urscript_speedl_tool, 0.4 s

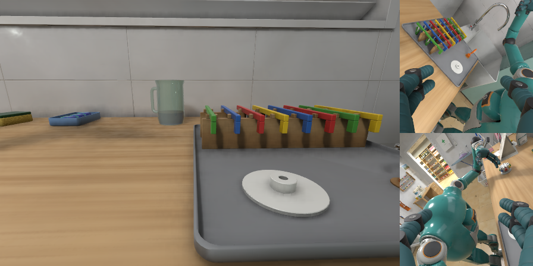R 250 -288 153, -92 26 -29, -12 51 85, 96, tips 0 -59 145, 12 55 146, -12 55 146. L -184 -168 177, 88 46 14, 43 -61 -66, 96, tips 0 59 146, 12 -54 147, -12 -54 147. Base. Head 0 14. Camera 1002, 0 25 97, 100 0 0

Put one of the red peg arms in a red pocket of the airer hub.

speedl(in_tool([0.091, 0.096, 0.074, 1.33, 0.73, 1.31]), a=5) # right
rq_move(118) # right
set_thumb([0.000, 0.024, 0.000]) # right
set_index([0.000, -0.037, -0.001]) # right
set_middle([0.000, -0.037, -0.001]) # right
speedl(in_tool([0.013, 0.053, 0.057, -0.91, -0.05, -1.63]), a=5) # left
rq_move(114) # left
set_thumb([0.000, -0.023, 0.001]) # left
set_index([0.000, 0.033, 0.000]) # left
set_middle([0.000, 0.033, 0.000]) # left
set_base([0.000, 0.000, 0.000])
set_head([0.00, 0.00])
